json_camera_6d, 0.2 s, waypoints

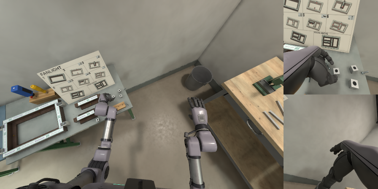R 310 83 663, 10 -28 95, -8 -96 -27, 96, tips 15 -12 123, 26 105 124, 5 106 125, -16 106 122, -40 102 103. L -252 21 852, 40 -6 91, 82 47 -33, 20, tips 15 -22 124, 23 -70 126, 5 -44 75, -11 -40 67, -27 -38 59. Base. Camera 845, 0 -36 -93
{"right": {"position": [0.310, 0.083, 0.663], "rotation": [-0.992, 0.045, 0.118, -0.076, -0.959, -0.272], "gripper": 0.096, "thumb": [0.015, -0.012, 0.123], "index": [0.026, 0.105, 0.124], "middle": [0.005, 0.106, 0.125], "ring": [-0.016, 0.106, 0.122], "little": [-0.040, 0.102, 0.103]}, "left": {"position": [-0.252, 0.021, 0.852], "rotation": [0.409, -0.881, -0.239, 0.818, 0.470, -0.331], "gripper": 0.020, "thumb": [0.015, -0.022, 0.124], "index": [0.023, -0.070, 0.126], "middle": [0.005, -0.044, 0.075], "ring": [-0.011, -0.040, 0.067], "little": [-0.027, -0.038, 0.059]}, "base": [0.000, 0.000, 0.000]}

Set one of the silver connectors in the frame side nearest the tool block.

{"right": {"position": [0.310, 0.083, 0.663], "rotation": [-0.992, 0.045, 0.118, -0.076, -0.959, -0.273], "gripper": 0.096, "thumb": [0.015, -0.012, 0.123], "index": [0.026, 0.105, 0.124], "middle": [0.005, 0.106, 0.125], "ring": [-0.016, 0.106, 0.122], "little": [-0.040, 0.102, 0.103]}, "left": {"position": [-0.244, 0.021, 0.868], "rotation": [0.409, -0.880, -0.239, 0.818, 0.470, -0.332], "gripper": 0.020, "thumb": [0.015, -0.022, 0.124], "index": [0.023, -0.071, 0.126], "middle": [0.005, -0.044, 0.074], "ring": [-0.011, -0.040, 0.066], "little": [-0.027, -0.038, 0.059]}, "base": [0.000, 0.000, 0.000]}
